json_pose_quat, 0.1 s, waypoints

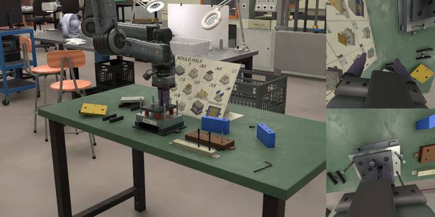R 279 -14 111, 0 0 -100, 67 -75 0, 14. L 300 200 170, 0 0 -100, -94 -34 1, 80. Base. Camera 116 -1790 622, 9 95 -29, 100 -9 -2
{"right": {"position": [0.279, -0.014, 0.111], "rotation": [0.001, 0.934, 0.357, 0.000], "gripper": 0.014}, "left": {"position": [0.300, 0.200, 0.170], "rotation": [0.003, 0.818, -0.575, -0.001], "gripper": 0.080}, "base": [0.000, 0.000, 0.000]}

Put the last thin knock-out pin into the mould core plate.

{"right": {"position": [0.279, -0.014, 0.117], "rotation": [-0.001, 0.935, 0.355, 0.002]}, "left": {"position": [0.300, 0.199, 0.170]}}
